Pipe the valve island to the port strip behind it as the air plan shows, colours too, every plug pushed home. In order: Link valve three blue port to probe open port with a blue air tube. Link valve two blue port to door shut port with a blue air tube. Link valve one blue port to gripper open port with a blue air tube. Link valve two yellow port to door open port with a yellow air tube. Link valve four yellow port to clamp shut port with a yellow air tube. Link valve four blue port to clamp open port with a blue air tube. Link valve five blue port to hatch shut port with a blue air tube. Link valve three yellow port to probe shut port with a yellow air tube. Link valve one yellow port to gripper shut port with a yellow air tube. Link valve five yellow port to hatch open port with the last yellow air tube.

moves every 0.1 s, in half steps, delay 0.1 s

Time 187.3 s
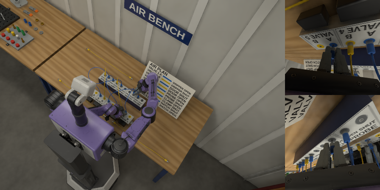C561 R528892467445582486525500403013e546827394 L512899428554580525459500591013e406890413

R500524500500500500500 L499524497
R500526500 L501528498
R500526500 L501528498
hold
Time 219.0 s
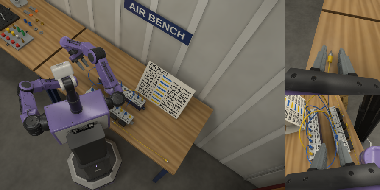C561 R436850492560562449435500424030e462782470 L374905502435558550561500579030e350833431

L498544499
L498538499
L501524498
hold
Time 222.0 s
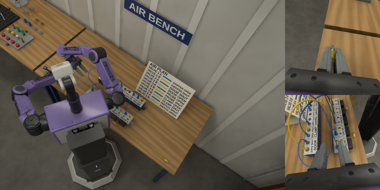C561 R433861484564567462447503415030e462783471 L343906515434558549560500580013e341835425

R453606434497504501500e455568506 L385498547502488501500
R449602439493516497534e449582503 L403500539502486501500
R448598447489528496500e450598506 L425498531502488501500
R449596454488532493500 L444498521500488500500
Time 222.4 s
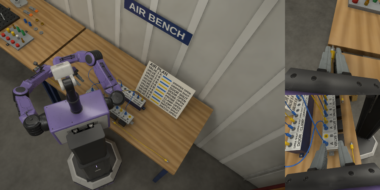C561 R426878474565567463448503415041e455793472 L323906523431557544554500584013e343838425

R463590468489528496500 L464498514
R477582482493518497500 L479498509
R490568492 L489498506
R495554496
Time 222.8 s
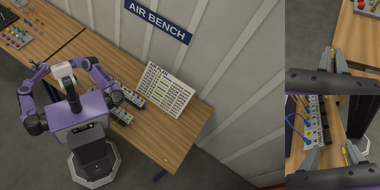C561 R419893468561562450436500423064e449809472 L316906526429558541550500587013e347840427

R500532500
R500516500
hold
L500500500
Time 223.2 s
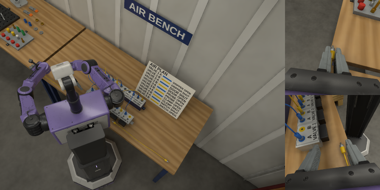C561 R418900467560561449435500424064e448815471 L315906527429558541550500587013e348840428

hold
hold
R493506484500498500466
R489514468500494500500e494516498
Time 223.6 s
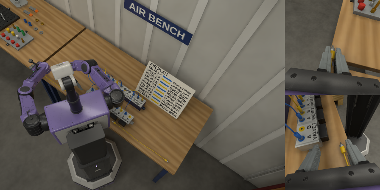C561 R418900467560562449435500424064e447815471 L315906527429558541550500587013e348840428

R487526458500492500500e493528495
R487532463500492500500e494532493
R493538476e499542497
R496542488e501546498
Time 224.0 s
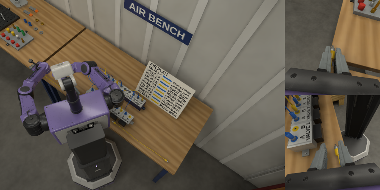C561 R417903462562561451438500422030e446818471 L315906527429558541550500587013e348840428

R500542496e503542497 L500498500500498500500
R501538498e498538495
R501524498
hold
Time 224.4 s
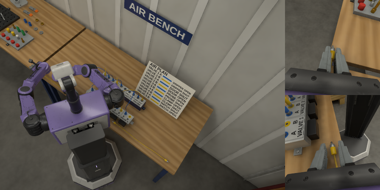C561 R416910460562561451438500421030e446825470 L315906527429558540549500587013e348840428

R500504500 L500500500
R500502500500500500470
hold
hold
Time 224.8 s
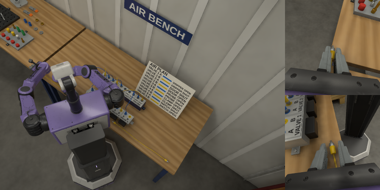C561 R416912460562562452438500421015e446827470 L315906527429558540549500587013e348840428

hold
R500500500
R500490500
R500480500
R500470500
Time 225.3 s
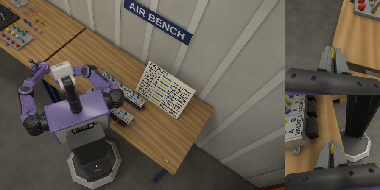C561 R416911460562561452439500421013e446827469 L315906527429558540549500587013e348840428

R500470500
R501478498500500500500
hold
R500496500
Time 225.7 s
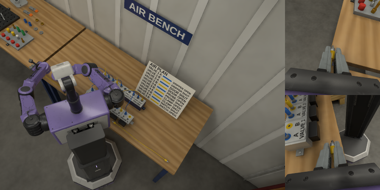C561 R416907460562562452438500421013e447822471 L315906527429558540549500587013e348840428

hold
hold
hold
R500474500499498502500 L503476497501500498500
R501448503500494506500 L509450495502498494500
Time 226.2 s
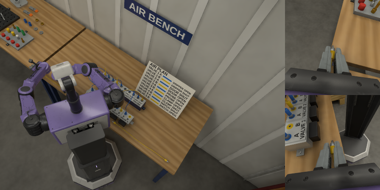C561 R416907460562562451438500421013e447822471 L315906527429558540549500587013e348840428

R503418508498486516500e533420524 L519424484503492488500
R510404513498480527500e550402531 L532414474502488479500
R517398517497474533500e571394533 L547412463503482471500
R524398520498472538500e582398531 L558416456504480467500e450448474
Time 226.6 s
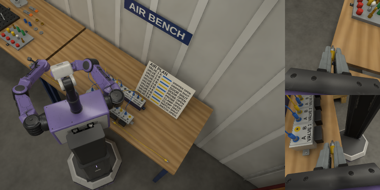C561 R416896461560566455444495418013e451811474 L317897525431561539547496588013e341834426

R530400523499470540500e597404528 L567424451506478464500
R533402524501470541500e604416524 L573430447504478463500
R535404525501470541500e611426518 L576432444504476463500
R539408526502470539500e618438512 L581434442504476463500
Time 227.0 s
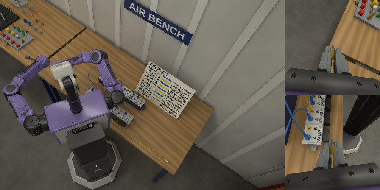C561 R421880465550579464460484410013e466795479 L327884517440572534535485593013e333826421

R546410529502468539500e624450508 L586438442505476461500
R552412531502468539500 L591440439505476461500
R558416534499468540500 L595442439505476461500
R565418537499470540500 L601444437505476461500
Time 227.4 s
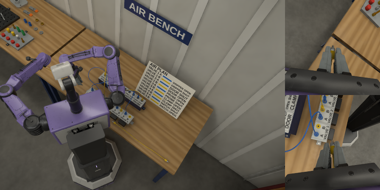C561 R428865470536589473481478404013e486785481 L341873508452583530518476595013e329820418

R574424540500470539500 L604450434505476461500
R584428544500468539500e653518477 L611454432505478461500
R596434547498468538500e656538470 L619458429503478460500
R606442548498468538500 L623464428503478460500
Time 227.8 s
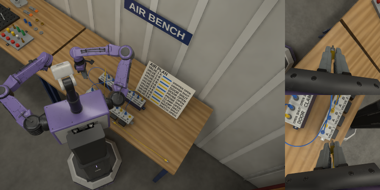C561 R439852476519596477504476403013e511784479 L358865497467590528500471596013e326818415

R617452553497468535500 L628470428502478462500
R622460555496468533500 L629478429502480462500
R629472555494468530500 L631486431503482465500
R631480554495468528500 L628492433503484467500
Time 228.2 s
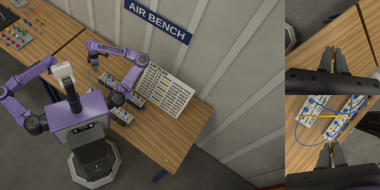C561 R459842486500597478529479407013e540796468 L381859485486595527480471594013e327821415

R634490553493468527500 L627498436502484468500
R635498550493468527500 L628504437502486468500
R636510548492466527500 L628512439500488468500
R636522543490464524500 L626518443502488468500
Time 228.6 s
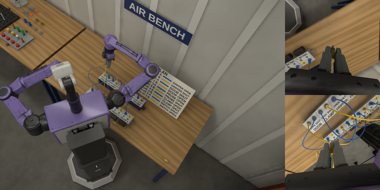C561 R481840494488596473548482414013e553808458 L401859474500596528467473591013e331828419

R628538536489462523500 L622528447501490470500e549572524
R616550527489460523500 L615536453501492470500
R600566514487460523500 L605546464500494472500
R583576503487458521500 L593552472500494472500
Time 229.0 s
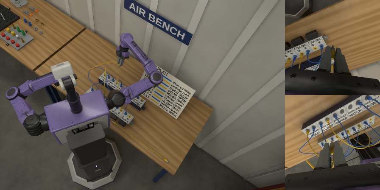C561 R501846500481591465568486428013e558816451 L421864466514595529458479588013e339839423

R561590488487456521500 L580560482500496474500
R544598477488456519500 L568566491500496474500
R526608463486456518500 L560574500500496474500
R515614452486458518500 L556580510500494472500
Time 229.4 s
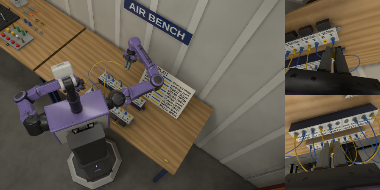C561 R511858499480587454583490445013e559819449 L433872463526592529454485587013e344849421

R504616441488462519500 L557586518500492468500
R495614436491466518500 L559588526501490464500
R490598438494476515500 L555580529503488467500e541588435
R488578444496484509500 L549568528502490473500e550578438
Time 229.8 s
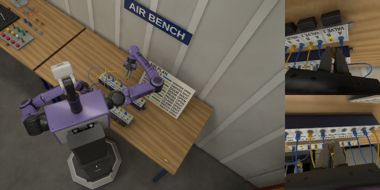C561 R512877490483581444594496466013e560822447 L443885466540587530448494585013e349863414

R488556454500492506500 L538554524502492484500e548558455
R491540464 L529542520502496490500
R494524478 L516526513
R496512488
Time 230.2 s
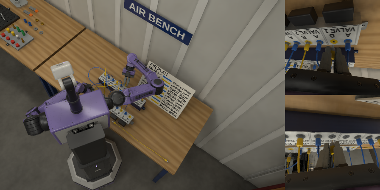C561 R510888482484579441596500473013e561824444 L451895470549581533444500583013e357874406

L501504503
hold
hold
hold
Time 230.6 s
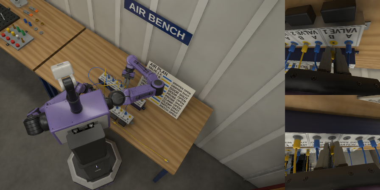C561 R510890480483579441596500473013e562825443 L451897471549580533444500583013e358875405

R502504501 L500504500
R502508501 L498508499
R500512500 L498514499
R500514500 L498518499
R500518500 L500520500
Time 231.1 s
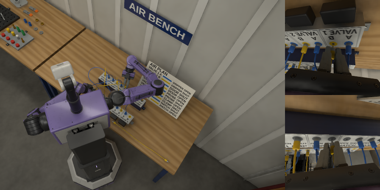C561 R510891480483579441596500473013e561824444 L451898471549580533444500583013e358875405

R500520500 L500520500
R500524500 L500524500
R500524500 L500526500
R500524500 L500526500
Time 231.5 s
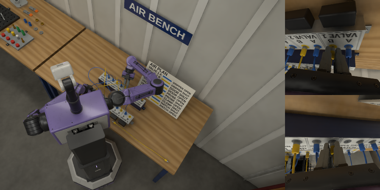C561 R510893480483579441596500473013e561823445 L451900471550580534444499583013e359876403

R500518500 L500524500
R500508500 L500510500
R500498500 L500500500
R500496500 L500498500
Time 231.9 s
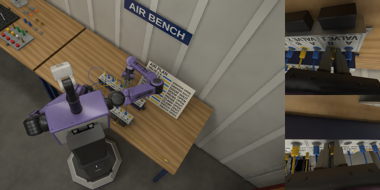C561 R510894480483579441596500473013e561823446 L451901471550579535444499583013e359877403

hold
hold
hold
hold
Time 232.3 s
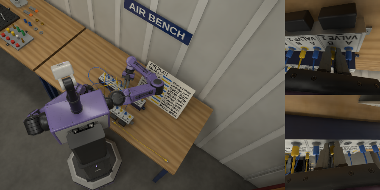C561 R510894480483579441596500473013e561824444 L451901471549580533444500583013e359876404

hold
L498496499
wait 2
R500496500500500500513 L498494499500498500513
hold
R500498500
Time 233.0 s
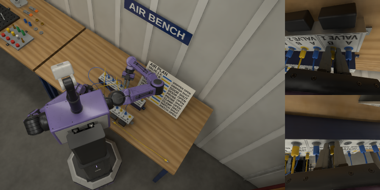C561 R510894480483579442596500473025e561824444 L451901471549581533444500583024e359876404

hold
R501498503 L499498497
R504478510 L490480492
R506454522503500497500 L480454486499500502500
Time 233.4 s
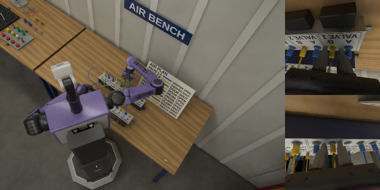C561 R510894480483579442596500473026e561824444 L451900471549581533443500582026e359876404

R509424538511502494500 L466426478493498506500
R510402551519502490500 L452408470487496510500
R510386560529504486500 L439402465480492518500
R510378566535504482504 L430404459474490522504
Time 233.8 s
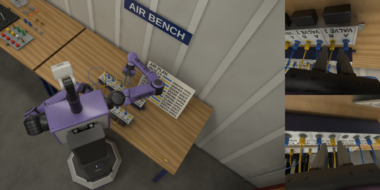C561 R512883486485583446596499472026e561824444 L447891468547583532442501582026e354872407

R504376566540504480500 L423414456468486526500
R496380565541504478500 L418424452465486529500
R486390563541504478500 L414438451464484531500
R474400561541504478500 L413450448461484532500
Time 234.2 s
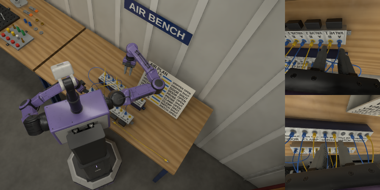C561 R513864496493593465595496469030e561822445 L435876461533592521436505577030e347860416

R460418557543504478500 L413466444461484532500
R444434553543504478500 L412476439461484534500
R430458547545506479500 L414492436461486534500
R418474545545506479500 L414502434463486533500
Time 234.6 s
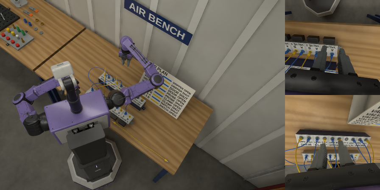C561 R507849506504599488593492465030e558815451 L421869452515599504429509569030e341847420

R406496540545508479500 L416516430464488531500
R403510537542508480500e451462558 L419522429466490532500
R410520531536506484500e450470555 L427526434468494526500
R424524524530504488500 L440522444474496522500
